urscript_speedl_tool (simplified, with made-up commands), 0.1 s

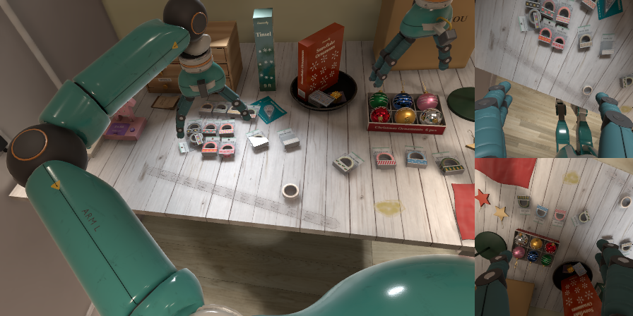R 311 452 587, 0 100 0, -99 0 -16, 126, tips 0 -75 146, 12 74 147, -12 74 147. L -118 477 515, 0 100 0, 99 0 16, 126, tips 0 75 145, 12 -74 147, -12 -74 147. Camera 697, -10 76 64, 99 13 0

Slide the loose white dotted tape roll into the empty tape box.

right: speedl(in_tool([0.000, 0.000, 0.000, 0.00, 0.00, 0.00]), a=5)
right: rq_move(0)
right: set_thumb([0.000, 0.000, 0.000])
right: set_index([0.000, 0.000, 0.000])
right: set_middle([0.000, 0.000, 0.000])
left: speedl(in_tool([0.000, 0.000, 0.000, 0.00, 0.00, 0.00]), a=5)
left: rq_move(0)
left: set_thumb([0.000, 0.000, 0.000])
left: set_index([0.000, 0.000, 0.000])
left: set_middle([0.000, 0.000, 0.000])
